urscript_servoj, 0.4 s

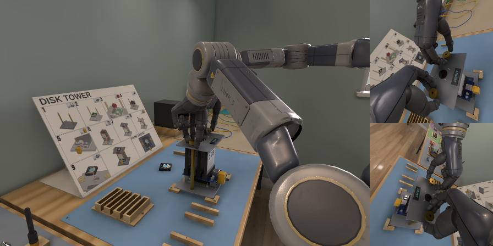R joints 34 88 -94 77 111 -54 -38, 544 -62 162, 0 0 -100, 29 96 0, 28, tips 15 26 124, 23 69 125, 6 68 125, -10 40 66, -21 39 59. L joints 24 53 -52 90 48 -82 -3, 545 54 161, 0 0 -100, -73 69 0, 26, tips 15 -25 124, 24 -66 125, 6 -66 125, -10 -42 56, -22 -41 51. Torso joints 584. Base. Camera 339 552 362, 41 -87 -27, -90 -43 2
servoj([0.5904, 1.5385, -1.6434, 1.3440, 1.9289, -0.9504, -0.6561]) # right
rq_move(182) # right
set_thumb([0.015, 0.026, 0.124]) # right
set_index([0.023, 0.069, 0.125]) # right
set_middle([0.006, 0.068, 0.125]) # right
set_ring([-0.010, 0.040, 0.066]) # right
set_little([-0.021, 0.039, 0.059]) # right
servoj([0.4260, 0.9232, -0.9125, 1.5692, 0.8382, -1.4330, -0.0443]) # left
rq_move(186) # left
set_thumb([0.015, -0.025, 0.124]) # left
set_index([0.024, -0.066, 0.125]) # left
set_middle([0.006, -0.066, 0.125]) # left
set_ring([-0.010, -0.042, 0.056]) # left
set_little([-0.022, -0.041, 0.051]) # left
set_torso([0.584])
set_base([0.000, 0.000, 0.0000])

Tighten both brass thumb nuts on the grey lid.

servoj([0.4670, 1.4763, -1.5459, 1.0889, 2.0598, -1.2631, -1.1751]) # right
rq_move(177) # right
set_thumb([0.015, 0.025, 0.125]) # right
set_middle([0.006, 0.069, 0.125]) # right
set_little([-0.021, 0.039, 0.060]) # right
servoj([0.3319, 0.8789, -0.9389, 1.6624, 0.4444, -1.5627, 0.5379]) # left
rq_move(179) # left
set_index([0.024, -0.068, 0.125]) # left
set_middle([0.006, -0.068, 0.125]) # left
set_ring([-0.010, -0.040, 0.064]) # left
set_little([-0.021, -0.040, 0.058]) # left
set_torso([0.586])
